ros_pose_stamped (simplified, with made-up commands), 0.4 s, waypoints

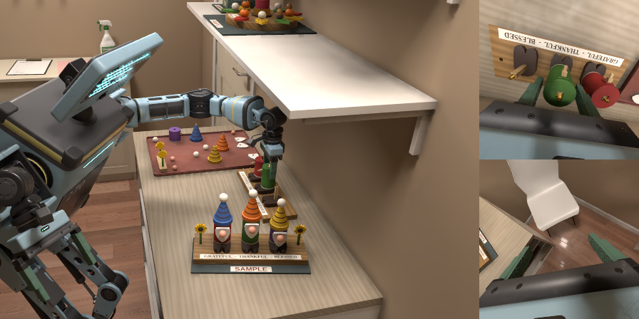R 367 -471 267, 55 -14 -82, -25 -97 0, 110. L 627 365 101, 1 0 -100, -49 87 0, 61. Base. Camera 840 -1062 920, -20 86 -48, 97 25 5
right_pose: {position: {x: 0.3673, y: -0.4714, z: 0.2671}, orientation: {x: 0.947, y: -0.120, z: 0.297, w: 0.038}}
right_gripper: {position: 0.1100}
left_pose: {position: {x: 0.6273, y: 0.3653, z: 0.1012}, orientation: {x: -0.254, y: 0.967, z: 0.001, w: 0.004}}
left_gripper: {position: 0.0610}
base: {forward: 0.0000, left: 0.0000, turn_left: 0.000}

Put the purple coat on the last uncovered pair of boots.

right_pose: {position: {x: 0.3673, y: -0.4713, z: 0.2670}, orientation: {x: 0.947, y: -0.120, z: 0.297, w: 0.038}}
left_pose: {position: {x: 0.6265, y: 0.3662, z: 0.1252}, orientation: {x: -0.254, y: 0.967, z: 0.001, w: 0.004}}
base: {forward: -0.0001, left: -0.0004, turn_left: 0.000}
